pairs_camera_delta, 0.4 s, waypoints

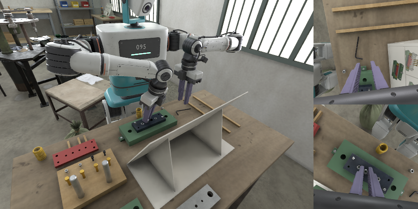R -46 63 729, -26 70 67, 54 -47 70, 13. L 132 -24 791, -4 82 57, 60 48 -64, 31. Base. Camera 539, 4 -82 -58

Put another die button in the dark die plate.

R: position x=+0 y=+3 z=+2 rotation rx=+0.5 ry=-9.1 rz=-6.5 grip=-13 | L: position x=+0 y=-1 z=+0 | base forward=+0 left=+0 turn_left=+0.0
